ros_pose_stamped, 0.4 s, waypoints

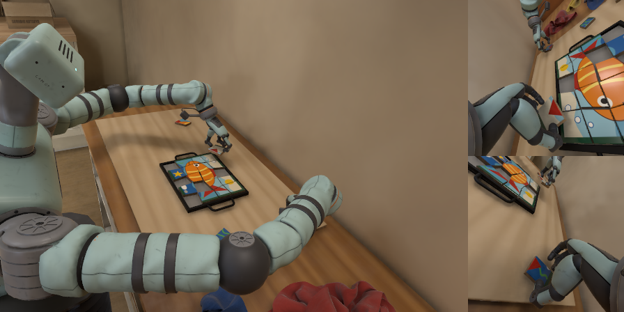R 687 -202 27, 0 0 -100, 44 90 0, 27, tips 13 12 91, 13 66 91, 5 36 62. L 641 155 64, 0 0 -100, -51 86 0, 27, tips 13 -12 91, 13 -66 92, 6 -38 53. Base. Camera 190 -632 627, 47 70 -54, 86 -50 10
right_pose: {position: {x: 0.6869, y: -0.2017, z: 0.0269}, orientation: {x: -0.228, y: -0.974, z: 0.001, w: 0.000}}
right_gripper: {position: 0.0266}
right_thumb: {thumb_x: 0.0129, thumb_y: 0.0121, thumb_z: 0.0907}
right_index: {index_x: 0.0133, index_y: 0.0663, index_z: 0.0912}
right_middle: {middle_x: 0.0052, middle_y: 0.0364, middle_z: 0.0620}
left_pose: {position: {x: 0.6406, y: 0.1545, z: 0.0635}, orientation: {x: 0.263, y: -0.965, z: 0.002, w: 0.002}}
left_gripper: {position: 0.0274}
left_thumb: {thumb_x: 0.0133, thumb_y: -0.0122, thumb_z: 0.0911}
left_index: {index_x: 0.0130, index_y: -0.0665, index_z: 0.0916}
left_middle: {middle_x: 0.0056, middle_y: -0.0379, middle_z: 0.0529}
base: {forward: 0.0000, left: 0.0000, turn_left: 0.000}

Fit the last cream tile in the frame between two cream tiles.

right_pose: {position: {x: 0.6867, y: -0.2021, z: 0.0270}, orientation: {x: -0.228, y: -0.974, z: 0.000, w: 0.000}}
right_thumb: {thumb_x: 0.0125, thumb_y: 0.0117, thumb_z: 0.0906}
right_index: {index_x: 0.0125, index_y: 0.0662, index_z: 0.0912}
right_middle: {middle_x: 0.0053, middle_y: 0.0367, middle_z: 0.0617}
left_pose: {position: {x: 0.6229, y: 0.0963, z: 0.0600}, orientation: {x: 0.035, y: -0.999, z: 0.001, w: 0.003}}
left_gripper: {position: 0.0120}
left_thumb: {thumb_x: 0.0133, thumb_y: -0.0184, thumb_z: 0.0899}
left_index: {index_x: 0.0140, index_y: -0.0599, index_z: 0.0897}
left_middle: {middle_x: 0.0056, middle_y: -0.0379, middle_z: 0.0528}
base: {forward: -0.0001, left: 0.0001, turn_left: 0.000}
